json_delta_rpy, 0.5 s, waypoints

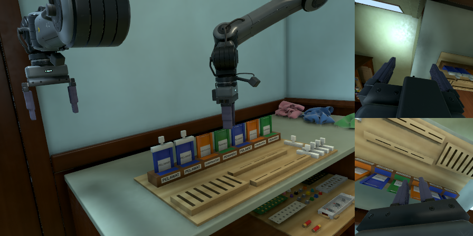R 351 -198 152, 0 0 -100, -52 85 0, 28. L 526 276 259, 0 0 -100, 0 -100 0, 94. Base. Camera -225 380 349, 82 -54 -20, -56 -82 -9

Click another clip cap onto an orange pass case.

{"right": {"position": {"x": -67.8, "y": -124.0, "z": -33.0}, "rotation": {"roll": 0.4, "pitch": -0.1, "yaw": 31.8}}, "left": {"position": {"x": 0.3, "y": 0.7, "z": 0.0}}, "base": {"forward": -0.5, "left": -0.5, "turn_left": 0.0}}
